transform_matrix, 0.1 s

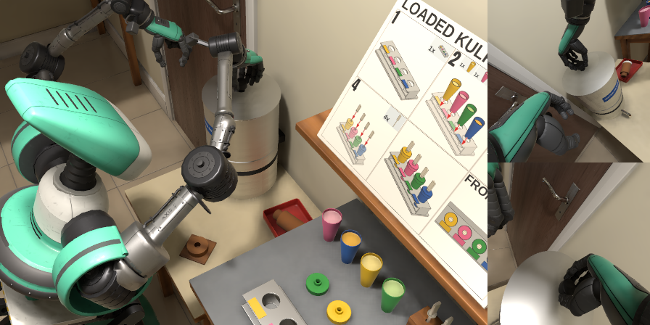R 633 179 968, 0 2 -100, 80 60 2, 25, tips 16 26 124, 21 66 125, 5 67 125, -12 61 122, -28 63 109. L 500 328 989, -1 -1 -100, -95 31 1, 36, tips 15 -21 124, 23 -73 126, 6 -72 125, -10 -40 66, -22 -39 60. Base. Camera 113 -866 1887, 31 61 -73, 88 -47 -2
right matrix: -0.600 0.800 0.002 0.633 0.800 0.600 0.025 0.179 0.019 0.016 -1.000 0.968; gripper: 0.025; thumb: 0.016 0.026 0.124; index: 0.021 0.066 0.125; middle: 0.005 0.067 0.125; ring: -0.012 0.061 0.122; little: -0.028 0.063 0.109
left matrix: -0.313 -0.950 -0.011 0.500 -0.950 0.313 -0.005 0.328 0.009 0.009 -1.000 0.989; gripper: 0.036; thumb: 0.015 -0.021 0.124; index: 0.023 -0.073 0.126; middle: 0.006 -0.072 0.125; ring: -0.010 -0.040 0.066; little: -0.022 -0.039 0.060
base: 0.000 0.000 0.000

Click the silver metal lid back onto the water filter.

right matrix: -0.600 0.800 0.003 0.632 0.800 0.600 0.026 0.180 0.019 0.018 -1.000 0.963; gripper: 0.010; thumb: 0.019 0.057 0.113; index: 0.020 0.049 0.119; middle: 0.005 0.053 0.119
left matrix: -0.313 -0.950 -0.011 0.500 -0.950 0.313 -0.005 0.328 0.008 0.009 -1.000 0.989; middle: 0.005 -0.072 0.125; ring: -0.010 -0.041 0.065; little: -0.021 -0.039 0.060
